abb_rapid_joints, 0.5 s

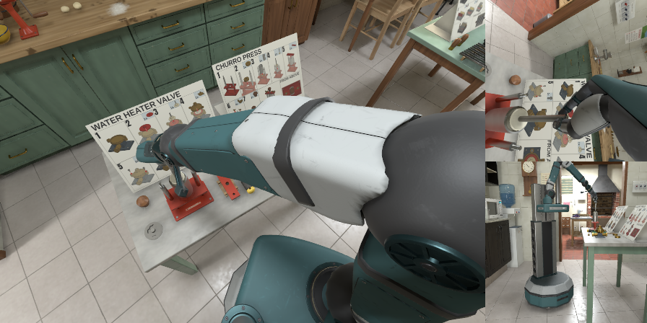R joints -72 11 121 5 -37, 229 496 1115, 40 8 -91, -18 98 0, 0, tips 16 35 124, 17 56 126, 7 45 63. Torso joints 708. Base. Head 19 60. Camera 3 195 1643, 47 17 -87, 33 -94 0
MoveAbsJ [-72.1,10.7,120.9,5.1,-36.5], vmax, fine, tool0;
g_MoveTo 0.2;
Set_thumb [16.4,35.5,124.1];
Set_index [16.8,56.4,125.6];
Set_middle [6.7,45.1,63.0];
Set_torso [708.5];
Set_base [0.0,0.0,0.0];
Set_head [19.4,60.1];

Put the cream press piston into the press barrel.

MoveAbsJ [-72.1,16.5,124.1,-3.9,-36.5], vmax, fine, tool0;
g_MoveTo 0.0;
Set_thumb [18.5,51.2,118.3];
Set_index [18.9,41.0,119.6];
Set_middle [6.6,45.2,63.0];
